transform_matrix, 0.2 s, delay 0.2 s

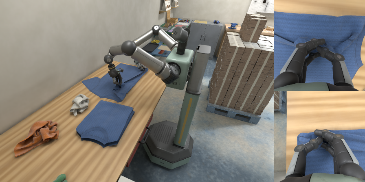R 422 -193 899, -64 6 -76, 4 100 5, 0, tips 0 1 139, 23 -4 140, 0 17 148, -23 7 145. L 502 228 913, -35 -3 -93, -1 100 -2, 0, tips 0 1 141, 23 6 140, 0 -16 148, -23 -1 143. Base. Camera -92 1263 1635, 31 -77 -55, -92 -39 3
right matrix: -0.763 0.045 -0.645 0.422 0.004 0.998 0.064 -0.193 0.646 0.046 -0.762 0.899; gripper: 0.000; thumb: 0.000 0.001 0.139; index: 0.023 -0.004 0.140; middle: 0.000 0.017 0.148; ring: -0.023 0.007 0.145
left matrix: -0.935 -0.014 -0.354 0.502 -0.005 1.000 -0.025 0.228 0.354 -0.022 -0.935 0.913; gripper: 0.000; thumb: 0.000 0.001 0.141; index: 0.023 0.006 0.140; middle: 0.000 -0.016 0.148; ring: -0.023 -0.001 0.143
base: 0.000 0.000 0.000

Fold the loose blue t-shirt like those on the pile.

right matrix: -0.762 0.045 -0.646 0.422 0.005 0.998 0.064 -0.194 0.647 0.045 -0.761 0.900; thumb: 0.000 0.017 0.128; middle: 0.000 -0.006 0.139; ring: -0.023 -0.005 0.139
left matrix: -0.935 -0.014 -0.355 0.501 -0.005 1.000 -0.024 0.229 0.355 -0.021 -0.935 0.914; thumb: 0.000 -0.018 0.127; index: 0.023 0.007 0.140; middle: 0.000 0.008 0.138; ring: -0.023 0.007 0.139
